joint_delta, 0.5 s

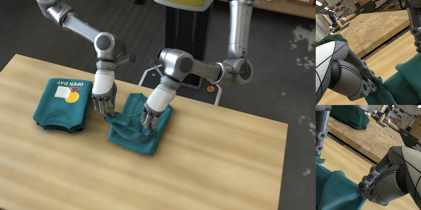R joints 70 47 -74 108 29 -65 86, 736 -69 970, 24 14 -96, 96 8 25, 0, tips 17 42 135, 26 55 136, 6 57 136, -11 51 132. L joints 45 20 -30 103 16 -82 43, 739 69 972, 24 -15 -96, -96 13 -26, 0, tips 17 -43 135, 26 -57 137, 7 -59 136, -11 -51 131. Torso joints 688. Base. Camera 1320 298 1908, -57 -19 -80, -31 95 0

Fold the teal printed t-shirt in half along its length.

R434511484585351459565500t506541478i493475487m500488493r500501500 L410510467598411537527500t506460478i492527487m498513493r500500500 B500500500
